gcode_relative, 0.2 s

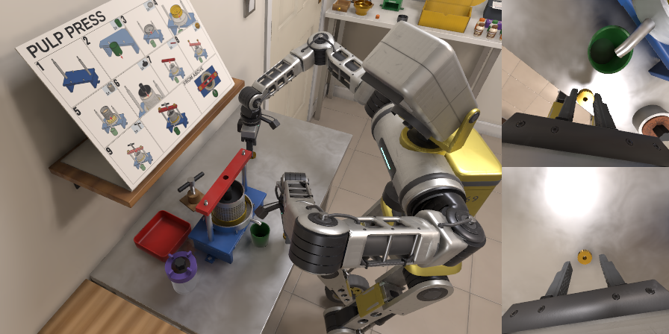R 428 -331 46, -1 0 -100, 21 98 0, 51. L 331 33 43, 0 0 -100, 5 -100 0, 29. Base. Camera 439 612 894, -1 -71 -71, -100 2 -1

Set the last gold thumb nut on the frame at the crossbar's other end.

T2 G91 G1 X19.6 Y3.9 Z39.6 A0.0 B0.0 C0.0 S17.8
